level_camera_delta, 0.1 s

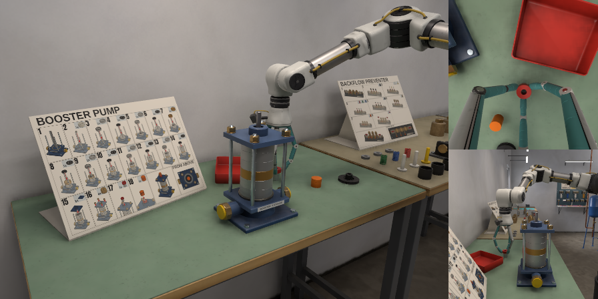R 171 419 1103, 0 100 0, 29 0 96, 29, tips 0 -19 200, 19 11 200, -18 11 199. Camera 458, 0 31 95, 100 -1 0

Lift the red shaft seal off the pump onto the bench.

R500500500500500500502t500500500i501501500m499501500
